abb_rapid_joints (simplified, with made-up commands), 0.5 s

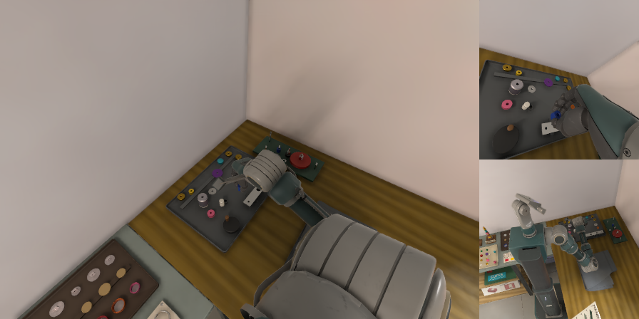R joints -19 31 19 134 19 -86 32, 375 -342 123, 1 0 -100, 90 -43 1, 9, tips 14 35 125, 25 59 126, 6 59 125, -10 43 57, -22 42 52. Torso joints 763. Base. Head -46 48. Camera 106 -61 683, 47 -48 -74, -72 -70 0
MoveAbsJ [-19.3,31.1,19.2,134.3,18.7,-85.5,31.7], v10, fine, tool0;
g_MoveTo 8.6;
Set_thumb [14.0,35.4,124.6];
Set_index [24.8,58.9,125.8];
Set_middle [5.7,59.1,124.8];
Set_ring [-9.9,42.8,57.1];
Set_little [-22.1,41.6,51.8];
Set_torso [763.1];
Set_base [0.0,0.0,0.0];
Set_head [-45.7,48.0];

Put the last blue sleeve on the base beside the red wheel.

MoveAbsJ [-24.9,31.3,36.4,126.7,22.4,-83.4,32.8], v300, fine, tool0;
g_MoveTo 0.0;
Set_thumb [15.6,44.6,121.8];
Set_index [22.8,52.0,123.8];
Set_middle [6.0,56.0,123.8];
Set_ring [-9.9,43.0,55.9];
Set_little [-21.6,41.0,52.3];
Set_base [0.2,-0.2,0.0];
